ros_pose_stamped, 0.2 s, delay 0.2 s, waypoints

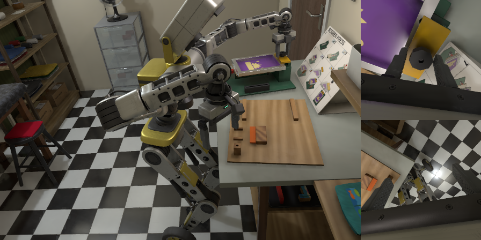R 300 -380 310, 0 1 -100, -51 -86 -1, 110. L 425 551 149, 0 0 -100, 81 59 0, 49. Base. Camera 466 -1007 836, -34 74 -58, 94 32 -13
right_pose: {position: {x: 0.2998, y: -0.3799, z: 0.3102}, orientation: {x: -0.965, y: 0.262, z: 0.001, w: 0.004}}
right_gripper: {position: 0.1100}
left_pose: {position: {x: 0.4255, y: 0.5513, z: 0.1486}, orientation: {x: -0.454, y: -0.891, z: -0.001, w: 0.002}}
left_gripper: {position: 0.0490}
base: {forward: 0.0000, left: 0.0000, turn_left: 0.000}

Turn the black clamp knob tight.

right_pose: {position: {x: 0.2997, y: -0.3799, z: 0.3104}, orientation: {x: -0.966, y: 0.260, z: 0.001, w: 0.001}}
left_pose: {position: {x: 0.4255, y: 0.5518, z: 0.1490}, orientation: {x: -0.024, y: -1.000, z: 0.000, w: 0.002}}
base: {forward: -0.0005, left: 0.0000, turn_left: 0.000}
